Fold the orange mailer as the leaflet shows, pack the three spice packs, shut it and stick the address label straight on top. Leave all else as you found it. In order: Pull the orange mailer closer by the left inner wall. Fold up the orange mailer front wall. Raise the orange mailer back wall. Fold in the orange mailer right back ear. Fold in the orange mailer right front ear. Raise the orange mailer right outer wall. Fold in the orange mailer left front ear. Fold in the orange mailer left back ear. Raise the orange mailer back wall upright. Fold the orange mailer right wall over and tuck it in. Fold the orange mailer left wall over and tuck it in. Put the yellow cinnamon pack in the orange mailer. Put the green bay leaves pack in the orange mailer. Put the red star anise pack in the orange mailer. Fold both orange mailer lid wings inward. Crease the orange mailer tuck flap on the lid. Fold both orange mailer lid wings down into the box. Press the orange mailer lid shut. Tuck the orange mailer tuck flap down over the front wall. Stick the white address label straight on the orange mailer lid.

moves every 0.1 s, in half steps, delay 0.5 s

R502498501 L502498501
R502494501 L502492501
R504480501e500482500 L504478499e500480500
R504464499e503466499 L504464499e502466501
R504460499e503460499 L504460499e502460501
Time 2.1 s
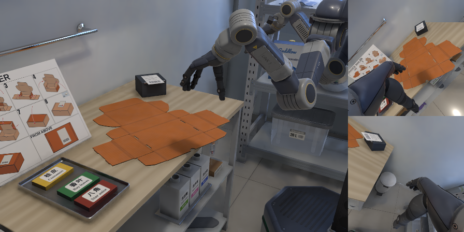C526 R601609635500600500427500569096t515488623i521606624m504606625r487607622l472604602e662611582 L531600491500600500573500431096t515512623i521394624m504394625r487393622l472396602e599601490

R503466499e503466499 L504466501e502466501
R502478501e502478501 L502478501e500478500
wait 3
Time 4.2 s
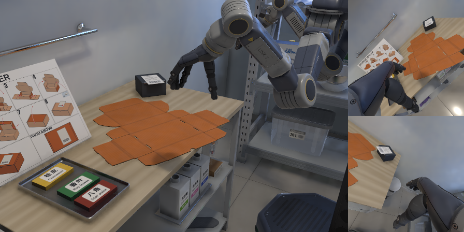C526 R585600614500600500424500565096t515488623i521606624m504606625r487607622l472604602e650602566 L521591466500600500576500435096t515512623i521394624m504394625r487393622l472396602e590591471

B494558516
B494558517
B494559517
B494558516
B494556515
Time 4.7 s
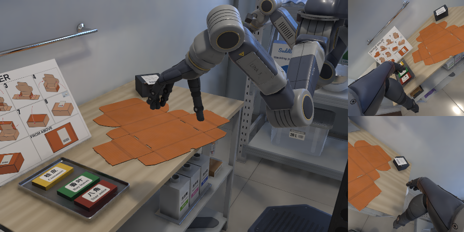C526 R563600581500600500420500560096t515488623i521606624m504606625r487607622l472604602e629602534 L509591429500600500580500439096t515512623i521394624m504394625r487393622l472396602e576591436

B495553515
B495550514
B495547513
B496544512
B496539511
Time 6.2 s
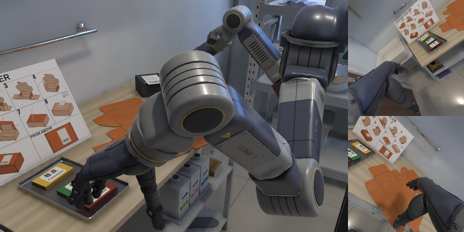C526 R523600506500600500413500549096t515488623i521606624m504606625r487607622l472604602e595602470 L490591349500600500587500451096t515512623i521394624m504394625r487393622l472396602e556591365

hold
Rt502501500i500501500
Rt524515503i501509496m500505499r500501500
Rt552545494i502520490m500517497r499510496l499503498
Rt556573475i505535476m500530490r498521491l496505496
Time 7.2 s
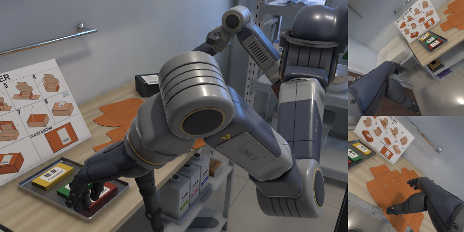C526 R523600505500600500413500549088t557516622i523619618m504619623r487613619l471605602e595602469 L490591348500600500587500451096t515512623i521394624m504394625r487393622l472396602e556591364

Rt493493510i502488512m500438522r502463520l502486511
Rt487485515i502476518m501398492r505414507l508446515
Rt479481513i501477516m501412449r507405462l516420487
Rt480487508i500482510m502456445r505442438l514437453
Rt489492504i500490505l511477452
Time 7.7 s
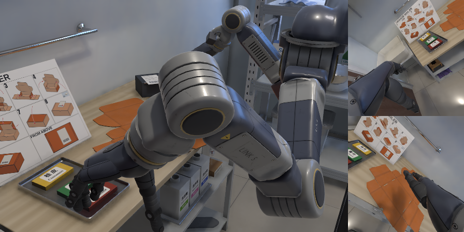C526 R523600505500600500413500549031t560600577i527643598m504651605r483642602l461620589e595602469 L490591348500600500587500451096t515512623i521394624m504394625r487393622l472396602e556591364

Rt496497500i500495502
Rt499498500m500501494r500501495
hold
R501500504t500499500
R498500512501500503500
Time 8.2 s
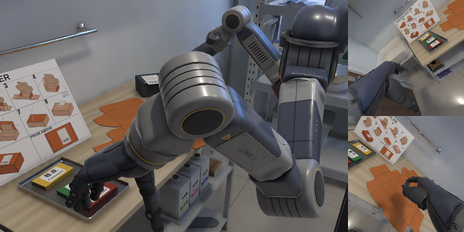C526 R523600505500600500413500549000t534580595i529612621m505539570r490537563l478536561e595602469 L490591348500600500587500451096t515512623i521394624m504394625r487393622l472396602e556591364

R495500521503498503500e490510516
R491502531503498503500e484516526
R486504540505498504500e481518531
R485504548506496506500e480520538
R485506556506494506500e480524546
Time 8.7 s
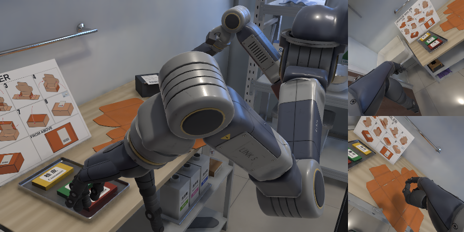C526 R522600507499600501413499549000t533579595i529610622m505540564r490538559l478537555e594602470 L490591348500600500587500451096t515512623i521394624m504394625r487393622l472396602e556591364

R486508565506494506500e480526552
R488510572509494505500e481530559
R490512577511494506500e488532566
R495516581511494506500e495534570
R502520585511492504500e500534574
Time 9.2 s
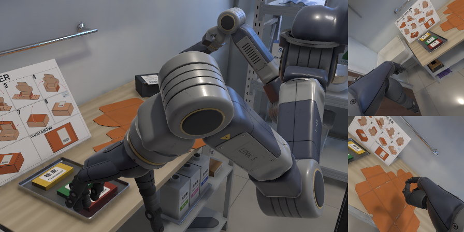C526 R518601518496600506411493546000t533578594i529610622m505540564r490538559l478537555e589608479 L490591348500600500587500451096t515512623i521394624m504394625r487393622l472396602e556591364

R508526587510490501500e507534577
R514530587510490501500e516534575
R523532584508490501500e526534572
R529536580506490500500e536532568
R535540576504490499500e544528562
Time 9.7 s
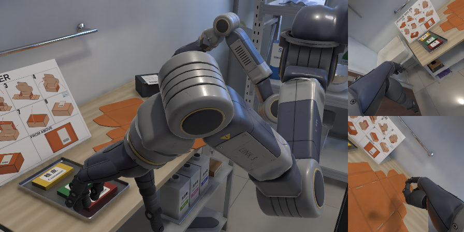C526 R515605540491598515409486539000t533578594i529610622m505540564r490538559l478537555e586616498 L490591348500600500587500451096t515512623i521394624m504394625r487393622l472396602e556591364

R543542570503490499500e549528555
R548542561500490500500e552526546
R552544552497490501500e555524536
R552542546497490501500e558520527
R553540537495492502500e557516518
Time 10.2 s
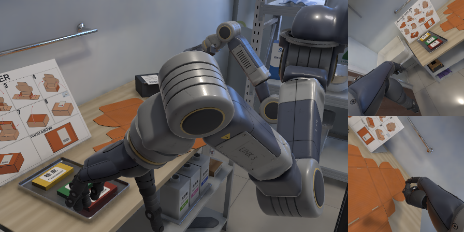C526 R520614561490597521406484529000t533578594i529610622m505540564r490538559l478537555e592624514 L490591348500600500587500451096t515512623i521394624m504394625r487393622l472396602e556591364

R553538529492494504500e554514508
R552536520492494504500e551512501
R548530515494496506500e548510496
R543526511491496507500e541508491
R538522507491498507500e534504488
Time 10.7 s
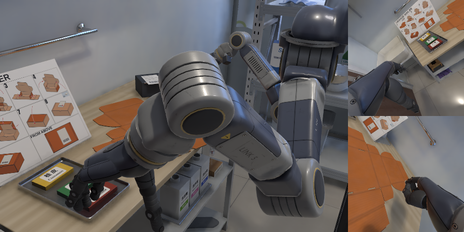C526 R535627577487598518403484520000t533578594i529610622m505540564r490538559l478537555e610631527 L490591348500600500587500451096t515512623i521394624m504394625r487393622l472396602e556591364

R533518503493498508500e530504487
R530512500493498508500e526504486
R525510500494500506500
R519508500496500505500
R513504500496500505500
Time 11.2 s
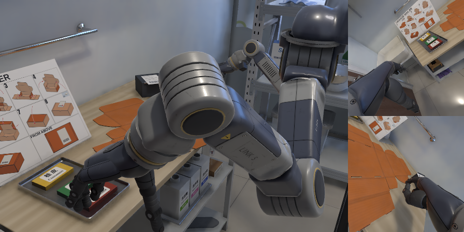C526 R546636581481598510404480517000t533578594i529610622m505540564r490538559l478537555e622634525 L490591348500600500587500451096t515512623i521394624m504394625r487393622l472396602e556591364

R509502499
R506502500
hold
hold
hold
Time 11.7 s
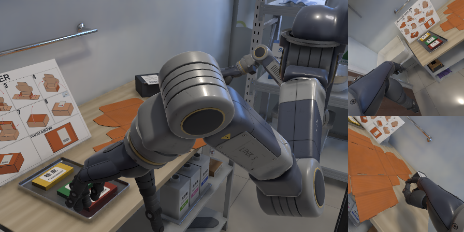C526 R552638580475597506405475518000t533578594i529610622m505540564r490538559l478537555e627634522 L490591348500600500587500451096t515512623i521394624m504394625r487393622l472396602e556591364

hold
hold
R504498501
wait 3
R502502501 L494510542500504500500
R502504501499502502500 L484520583498508499500
R501508503 L478524598497508497500
R501508504 L478524598499508497500
R501508504 L479524596500508500500
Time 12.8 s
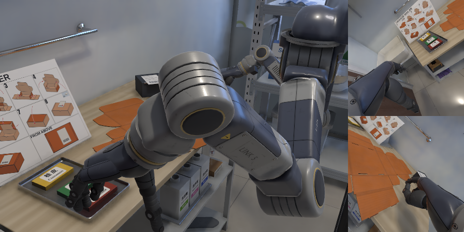C526 R552638580475597505405474518000t533578594i529610622m505540564r490538559l478537555e627634521 L490591348500600500587500451096t515512623i521394624m504394625r487393622l472396602e556591364

R501508503 L482524595498508499500
R501508503 L482524595499508497500e486524527
R501508503 L479524596499508497500e488518523
R501508504 L480524595499508497500e491510514
R499508504 L482524595501508498500e488508515
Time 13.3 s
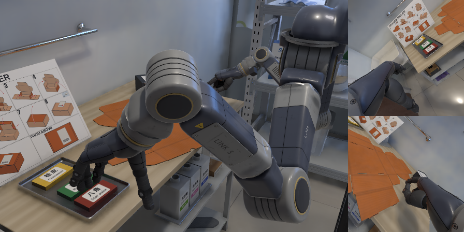C526 R552640581474597505405474519000t533578594i529610622m505540564r490538559l478537555e628634521 L484597371502600498584498445096t515512623i521394624m504394625r487393622l472396602e551602373

R499506504 L482524595500510500500e479512522
R501506503 L479524596498510499500e473512529
R501506503 L479524596498508499500e470510530
R501508503 L480524595498508499500e472508532
R499508502 L482524595501508498500e470504532
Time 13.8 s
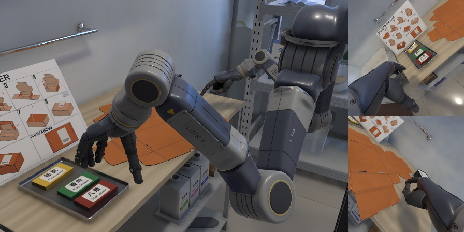C526 R552642581474597505405474519000t533578594i529610622m505540564r490538559l478537555e628634520 L479604395504600496580495440096t515512623i521394624m504394625r487393622l472396602e549606378

R499508504 L482524595501508498500
R501508503 L480524595498508499500
R501506503 L480524595498508499500
R501508504 L480524595498508499500
R499508504 L480524595498508499500
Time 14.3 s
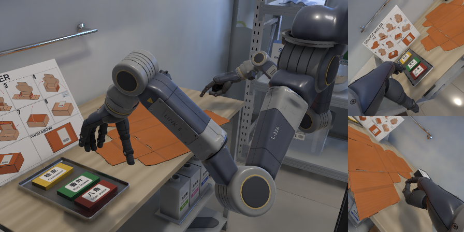C526 R551645582474597505405474519000t533578594i529610622m505540564r490538559l478537555e628634520 L472612424505600494574492433096t515512623i521394624m504394625r487393622l472396602e540608387

R499508502 L480524595500508500500
R499506502 L480524595500508500500
R501508503 L480524595498508499500
R501508503 L480524595498508499500
R501508503 L482524595500508500500
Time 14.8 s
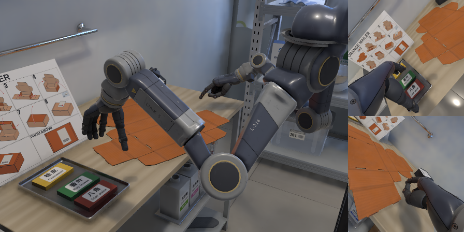C526 R551647583474597505405474519000t533578594i529610622m505540564r490538559l478537555e628634520 L467618448507599492568490428096t515512623i521394624m504394625r487393622l472396602e531608395

R499506502 L480526593500508500500
R499506502 L478536588500508500500
R499508502 L477548579500506500500
R499508502 L478566558
R499506502 L479576537
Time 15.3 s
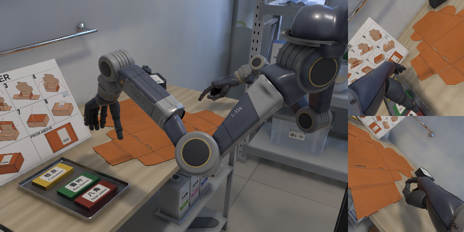C526 R550649584474597505405474519000t533578594i529610622m505540564r490538559l478537555e629634520 L460626477508599489562487422096t515512623i521394624m504394625r487393622l472396602e519603413

R502502501 L488550515
R502500501 L496516501
hold
hold
L503498499
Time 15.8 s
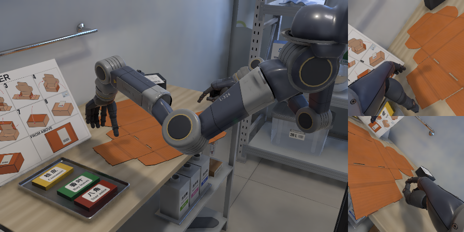C526 R549652584474597505405474519000t533578594i529610622m505540564r490538559l478537555e629634520 L455638497509599488557485419096t515512623i521394624m504394625r487393622l472396602e516600426

L502498501500502500500
R500510500 L502510501
R501530503 L501530504
R501540504 L501538504
R501534504 L499532502
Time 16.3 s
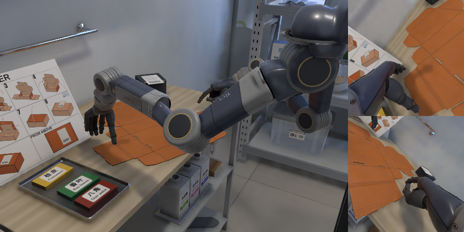C526 R549652585474596505405474519000t533578594i529610622m505540564r490538559l478537555e629634520 L453645499508599489557486419096t515512623i521394624m504394625r487393622l472396602e516601429

R502526501 L501522503
R503520499 L502518501
R501514498 L503512499
hold
Ri500499500
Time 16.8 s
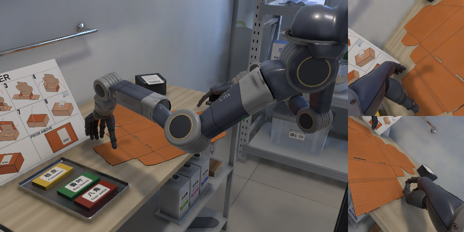C526 R549659585474597505405474519000t533578594i529610622m505540564r490538559l478537555e629634519 L452651500508599488557486419096t515512623i521394624m504394625r487393622l472396602e517603431

L501506498
hold
Ri500498501
R503502497 L506504494
R508502490 L510504489m499498501
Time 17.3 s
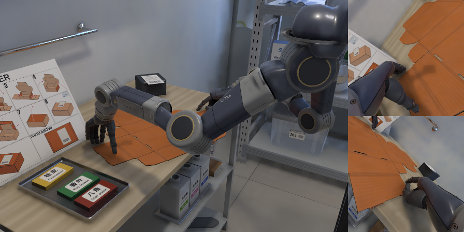C526 R549662585473596505406473519000t533578594i529611621m505540564r490538559l478537555e630634519 L452654501507599489557487419096t515512623i521394624m504394625r487393622l472396602e518604431

R510504491499496497500i500497501 L522504480499496497500
R506502496499490497500 L538504469498490499500e520524462
R503502499501486498500i501495502 L547504461496486499500m500504501e528530457
R500502500501486498500 L550504460497486497500m501505501
R499502502499486497500i501495502 L551504463497486497500m501506501
R500502500499484497500i501495502 L551504463497486497500
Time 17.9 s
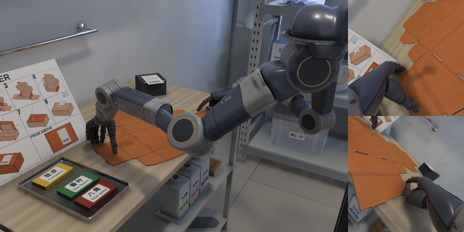C526 R550662585473596505406473519000t533578594i528612621m505540564r490538559l478537555e631634518 L453654500507599490557487419096t515512623i521394624m504390625r487393622l472396602e519605430

R500502500501484498500i501495502 L551504463499486497500m500506501
R500502500501484498500i501495502 L551504463499486497500
R500504500501484498500i501494501 L549502462497486497500m500505501
R499504502499486497500 L549502462498486495500
R499504502499486497500 L549502462497486497500e546524484
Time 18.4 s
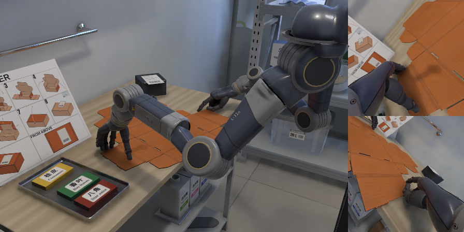C526 R550662585473596501404473506000t533578594i528611621m505540564r490538559l478537555e627634522 L467654489508599491568488428096t515512623i521394624m504391625r487393622l472396602e530616418

R500504500501484498500i501494502 L551504463497486497500
R500502500501484498500i502496502 L551504463499486497500m500503500
R502502501501484498500i502496502 L549504462499486497500
R502504501501488498500i501495502 L538502471497490497500
Ri501495502 L520502486
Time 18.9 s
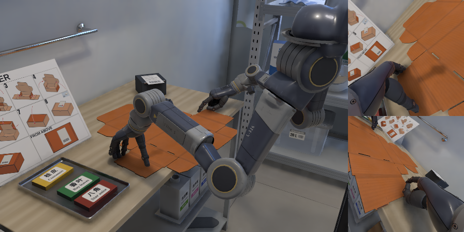C526 R549662586473596498404473494000t533578594i528609621m505540564r490538559l478537555e623634526 L479654480509599492577488437096t515512623i521394624m504394626r487393622l472396602e544624413

Lm500501500
hold
Lm500500501
R501504496i500496501
R501504496499498496500
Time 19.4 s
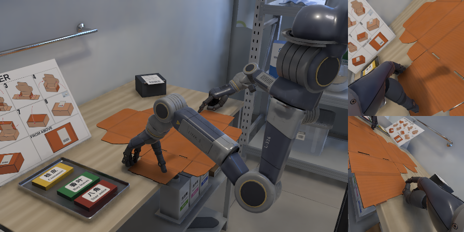C526 R549662587473596495405472484000t533578594i529609621m505540564r490538559l478537555e621633530 L489654472510599493582487445096t515512623i521394624m504396625r487393622l472396602e558630413

Re490498499
Re484498492 Lm500499500
hold
R501490496e487498495 L501488503499502497500
R503462497501500498500e485498499 L502456511499508497500
R508448488502502501500i500499501 L505444521501518498500m500499500
R524458473500502506500i499503499 L515468529498528499500
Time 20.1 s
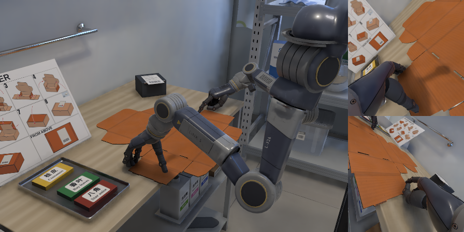C526 R549662587473596495405473483000t533578594i529609621m505540564r490538559l478537555e620633530 L489654472510599492582487445096t515512623i521394624m504395625r487393622l472396602e558630413

R537478456498500512500i499504499 L524492536498534499500
R543494449497500514500 L527502539498536499500
R546504446497500514500 L527502539498536499500
R546508446497502514500 L527502539500536500500e474488502
R544508446497502514500 L525502538500536500500
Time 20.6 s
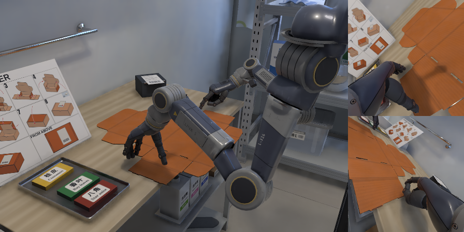C526 R550654585473596496405472484000t533578594i529607623m505540564r490538559l478537555e619633527 L490646476511599491576486437096t515512623i521394624m504394625r487393622l472396602e549626412

R544508446497500514500 L525502538498534499500
R546508448497500514500 L526502541498534499500
R546508448497500514500 L525502538500536500500
R544508446497500514500 L525500538500536500500
R544508446497502514500 L527500539498536499500
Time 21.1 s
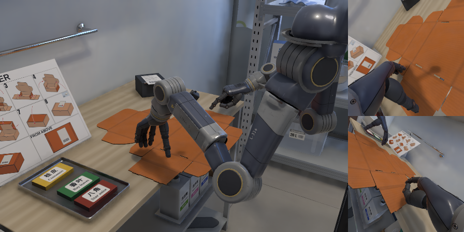C526 R560654572462592494409461486000t533578594i528610622m505540564r490538559l478537555e633634514 L496647486507599486553484417096t515512623i521394624m504393625r487393622l472396602e544624412

R544508446497502514500 L527502539498536499500
R544508446497500514500e545460450 L525502538500534500500
R544510446497500514500e557456463 L525502538500534500500
R542514447497500514500e557454469 L527502539498536499500
R532522450497500514500e542462477 L527502539498536499500
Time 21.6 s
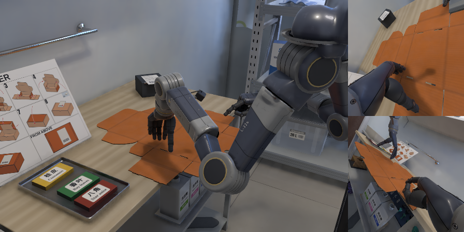C526 R573656555449586493415448487000t533578594i528610622m505540564r490538559l478537555e651627494 L504647498502598482518482403096t515512623i521394624m504393625r487393622l472396602e535620417

R518534455497502514500e526474486 L527502539500534500500
R503544461497502514500e514488496 L525502536501534498500
R494548468498502512500e499502502 L525500536498536499500
R488550475499502510500 L524504536498534499500
R485550476499502510500 L521514531500528500500
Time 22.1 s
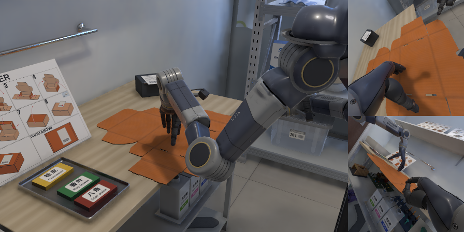C526 R584658540438578492423437489000t533578594i528610622m505540564r490538559l478537555e664615483 L510648508496598480484480403096t515512623i521394624m504393625r487393622l472396602e528614425

R485550476498502512500 L514522520500520500500
R488550475498502512500 L507530509
R477538481499502508500 L504528501
R455516495501500504500 L501522496
R450490504 L500520494m499496501
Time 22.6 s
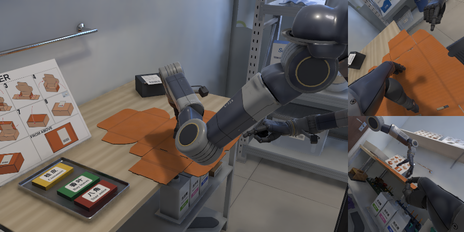C526 R583671531429570492431428493000t533578594i528610622m505540564r490538559l478537555e663615483 L517649519490598481453479414096t515512623i521394624m504393625r487393622l472396602e523610435

R467462503
R482444502 Lm499495501
R486436504 Lm499494501
R480434510501500498500e519486494 Lm499493501
R469438515499500496500i500502499e516492503 Lm499493501
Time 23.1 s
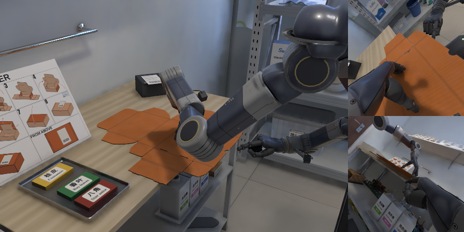C526 R574679527423563492437423494000t533578594i528610622m505540564r490538559l478537555e658620486 L518653521490598485448482417096t515512623i521394624m505397624r487393622l472396602e524611436

R461448520499500496500e507502511 Lm499492501
R450460527501500492500i500504498e498516523
R442474533502502488500i500507498 Lm499491501
R437492535500502487500i499508497
R448504528500502489500i499509497 Lm499490500
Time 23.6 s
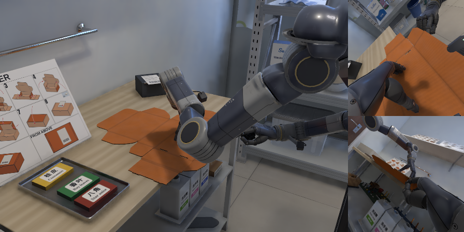C526 R569664529424565492435424493000t533578594i528605623m505540564r490538559l478537555e662616483 L518653521490598486448483417096t515512623i521394624m504397625r487393622l472396602e524611436

R473506518i498511496
R491504507i498510496 Lm499489499
R499502504501502498500
Ri498505498 Lm499489499
Ri498504498 Lm499488499
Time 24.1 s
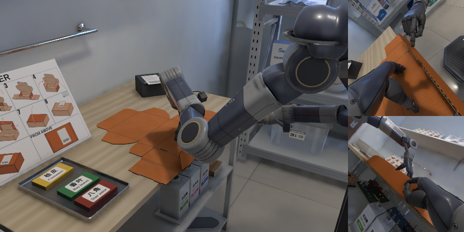C526 R555657536430571492429430492000t533578594i530605623m505540564r490538559l478537555e659623492 L518653521490599486448483416096t515512623i521394624m504396626r487393622l472396602e524611436

Ri498502499
Ri499501500
R508484503501500498500i499500501 Lt500493501i500507501m499503500r500508500l500505503
R523446500499496496500i499499501 Lt500488501i500512501m500510500r500512500l500509505
R533424516498490495500i499498502 Lt500492501i500512501m500511500r500512500l501509504
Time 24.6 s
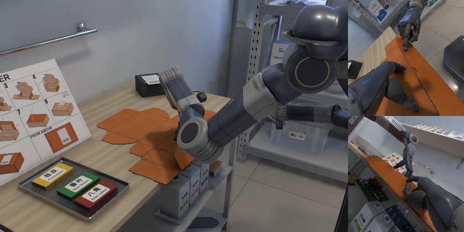C526 R553658537431572493428431493000t533578594i529617618m505540564r490538559l478537555e658623492 L518653521490599486448483416096t515512623i521394624m504395626r487393622l472396602e524611435

R527428550497486497500i499493503 Lt500494500i500505500m500507501r500505500l501504502
R517442578494482498500i500495502 L499504491492496504500t500496500i500503500m500507501r500503500l500502501
R509454594492480497500 L498476487493490502500t500496500m500507501r500502500l500502501e489490494
R507460600492480497500i501499500 L500460487497480501500m500507501l500502501e492492487
R507460600494480498500 L503472486504470501500t500496500i500502500m500501500
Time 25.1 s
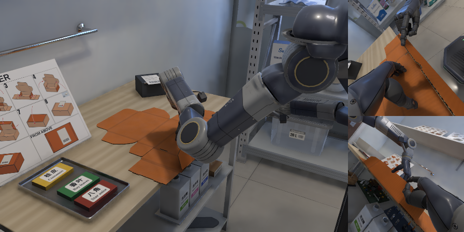C526 R558648538433574490427432490000t533578594i528617619m505540564r490538559l478537555e660622492 L518653522490599486448483417085t515502624i521406625m504399624r488405622l472404607e525611436

R504460597494480498500 L508492484506466502500t500499500i500501500m500502500
R494460595492482497500 L507500486506466500500t500501500
R477462585492482497500e407474616 L505500485506464500500i500499500
R451468568494484500500e447470598 L505500485506464500500t500501500
R432476548496490501500e470472574 L505500485506466500500
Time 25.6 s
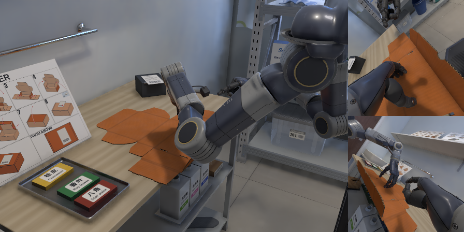C526 R561636560437574476428433482000t533578594i529611621m505540564r490538559l478537555e640633508 L518648520491598484457482411075t515498624i521408625m504407625r488408622l472407608e524610434

R422482534496494501500e471474553 L506500483506466500500
R417486524496494501500 L506500483506464500500
R414488521495496502500 L506500483506464500500
R414488521497496503500 L506500483506466500500
R416488522497496503500 L505502485506466500500
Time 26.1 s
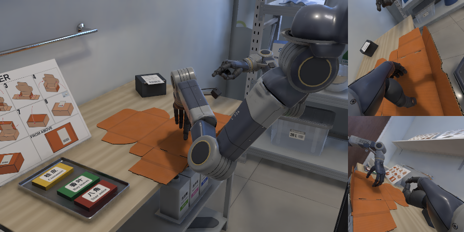C526 R551625583443572460432431475000t533578594i529610621m505540564r490538559l478537555e610628542 L520648516497599489493488401074t515498624i521409625m504408625r488408622l472407608e534619425

R416486522497496503500 L505502485508466501500
R414486521495496502500 L506500483508464501500
R431490514497496501500 L507506486506468500500
R466496505 L506520489502478501500e541512497
L505528493502488501500
